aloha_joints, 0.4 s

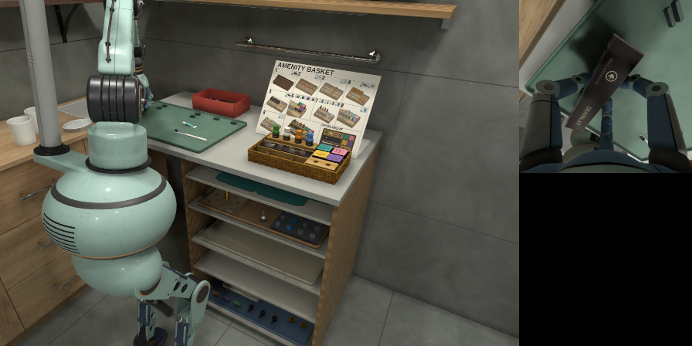R joints -42 44 78 -6 51 117, 424 409 879, 0 2 -100, 32 -95 -2, 41, tips 0 -32 146, 21 15 145, -21 15 145. Torso joints 263. Base. Camera -613 -717 1390, 77 40 -50, 47 -88 2
[-0.738, 0.774, 1.357, -0.108, 0.894, 2.040, 0.29, 0.000, -0.032, 0.146, 0.021, 0.015, 0.145, -0.021, 0.015, 0.145, 0.263, 0.000, 0.000, 0.000]

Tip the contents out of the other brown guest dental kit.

[-0.751, 0.767, 1.378, -0.083, 0.865, 1.377, 0.18, 0.000, -0.022, 0.143, 0.017, 0.007, 0.143, -0.017, 0.007, 0.143, 0.263, 0.000, 0.000, 0.000]
